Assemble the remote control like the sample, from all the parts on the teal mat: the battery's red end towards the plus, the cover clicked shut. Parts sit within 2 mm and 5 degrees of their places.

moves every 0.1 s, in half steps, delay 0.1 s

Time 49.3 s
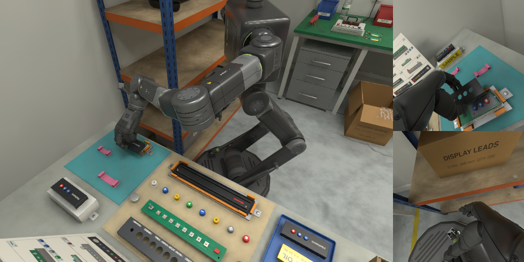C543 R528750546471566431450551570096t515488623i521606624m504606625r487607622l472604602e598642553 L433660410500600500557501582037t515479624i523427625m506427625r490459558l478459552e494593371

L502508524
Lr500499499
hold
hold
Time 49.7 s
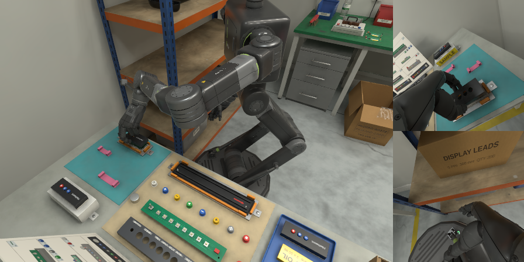C543 R528749546471566431450551570096t515488623i521606624m504606625r487607622l472604602e598642553 L434662417500600500556500583037t515479624i523427625m506427625r490457556l478459551e491595375

L498506499500502500500
L498514499
L498518499
L496518501
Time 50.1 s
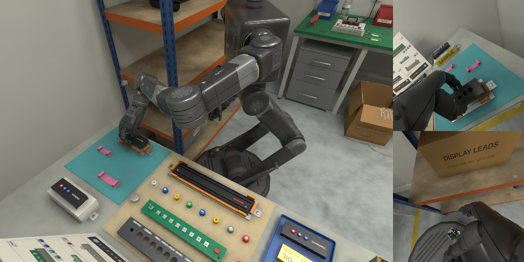C543 R529749546471566431450551570096t515488623i521606624m504606625r487607622l472604602e598642553 L434663417500600500557500582037t515479624i523427625m506427625r490457556l478459551e491596375

L496514501
L497512501
L498510499
L498508499
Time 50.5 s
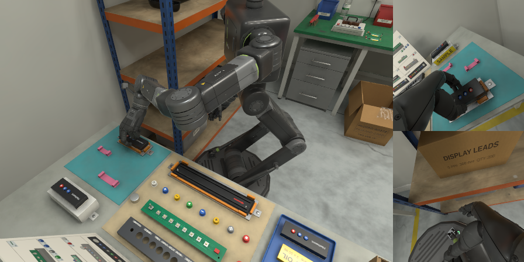C543 R528749546471566431450551570096t515488623i521606624m504606625r487607622l472604602e598642553 L434666417500600500557500582037t515479624i523427625m506427625r490457556l478459551e491597375

L498506499
L498506499
hold
hold
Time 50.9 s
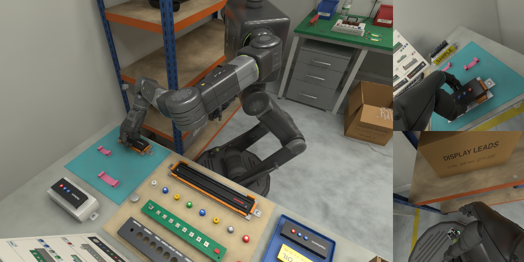C543 R529749546471566431450551570096t515488623i521606624m504606625r487607622l472604602e598642553 L434667417500600500557500582037t515479624i523427625m506427625r490457556l478459551e491598375

L498506499
L498512499500500500500
L498516499
L498520499
L498524499
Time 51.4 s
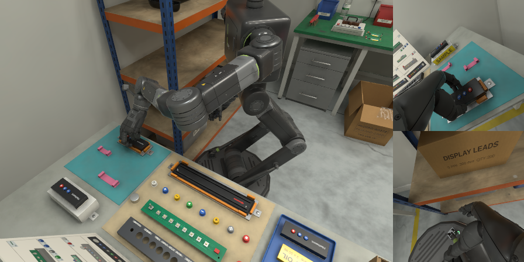C543 R529750546471566431450551570096t515488623i521606624m504606625r487607622l472604602e598642553 L434667417499600500556501583037t514480624i523427625m506427625r490457556l478459551e491598376

L500528500
L500528500
hold
L500518500
L500510500
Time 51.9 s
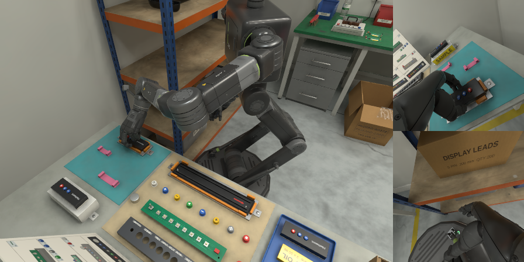C543 R529750546471566431450551570096t515488623i521606624m504606625r487607622l472604602e598642553 L434668417499600500556501583037t514480624i523428625m506428624r490457556l478459551e491599376

L500502500
L500496500
L500492500e499488497
L500488500
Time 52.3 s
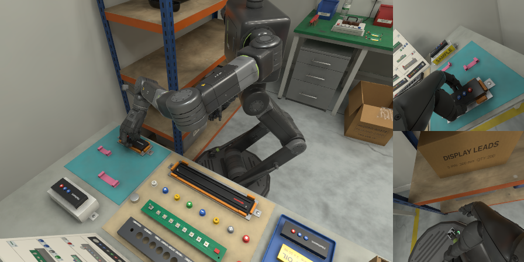C543 R528750546471566431450551570096t515488623i521606624m504606625r487607622l472604602e598642553 L434667417500600500556500583037t514480624i523428625m506428625r490457556l478459551e491598375

hold
hold
L498498499i498525492m499525490
hold
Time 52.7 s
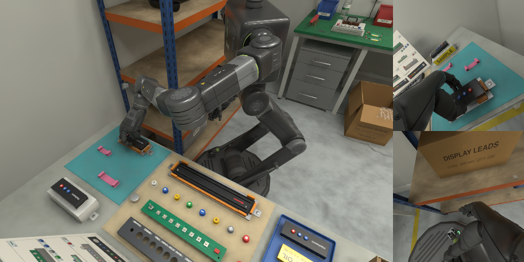C543 R528749546471566431450551570096t515488623i521606624m504606625r487607622l472604602e598642553 L434666417500600500557500582037t514480624i524428625m506428625r490457556l478459551e491597375

hold
L498502499
L498506499
L498508499
L497508501
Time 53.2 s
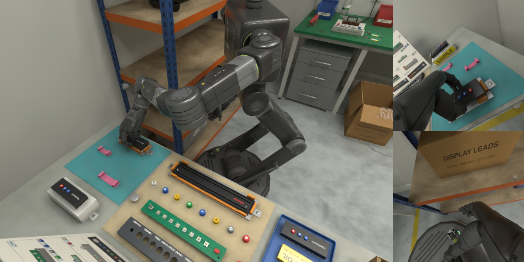C543 R529749546471566431450551570096t515488623i521606624m504606625r487607622l472604602e598642553 L434666417500600500556500583037t514480624i524428625m506428625r490457556l478459551e491597375

hold
hold
hold
L498506499
